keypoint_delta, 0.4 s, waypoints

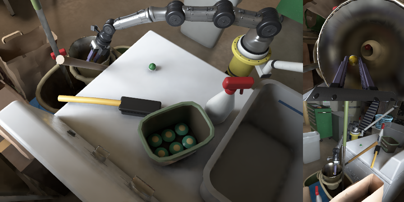R -256 930 767, -48 87 -11, 72 47 51, 28. Camera 1637, 5 86 51, 100 -5 0

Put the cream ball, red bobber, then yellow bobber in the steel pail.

R497521503490494493511508508
